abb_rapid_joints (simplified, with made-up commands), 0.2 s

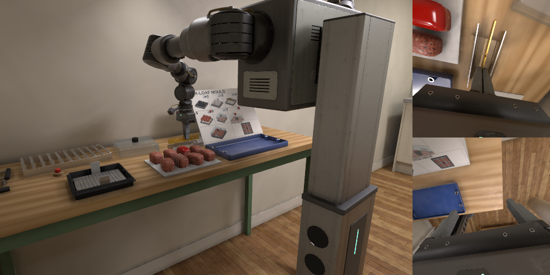R joints -29 127 23 115 -65 24 137, 428 -468 1162, 0 0 -100, 0 -100 0, 110. L joints 90 5 -113 72 -68 7 64, 576 78 942, 0 0 -100, 100 -8 0, 1. Torso joints 837. Base. Camera -410 699 1237, 77 -58 -25, -60 -80 -2
T_ROB_R: MoveAbsJ [-29.0,127.4,22.9,114.9,-65.2,24.1,137.2], v10, fine, tool0;
T_ROB_R: g_MoveTo 110.0;
T_ROB_L: MoveAbsJ [90.0,4.6,-113.1,71.9,-67.8,6.9,64.3], v10, fine, tool0;
T_ROB_L: g_MoveTo 1.2;
Set_torso [837.3];
Set_base [0.0,0.0,0.0];

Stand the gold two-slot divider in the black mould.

T_ROB_R: MoveAbsJ [-28.9,127.6,23.0,114.9,-65.2,24.2,137.3], v10, fine, tool0;
T_ROB_L: MoveAbsJ [93.6,12.2,-112.0,82.8,-69.1,6.1,67.0], v300, fine, tool0;
T_ROB_L: g_MoveTo 0.0;
Set_torso [836.4];
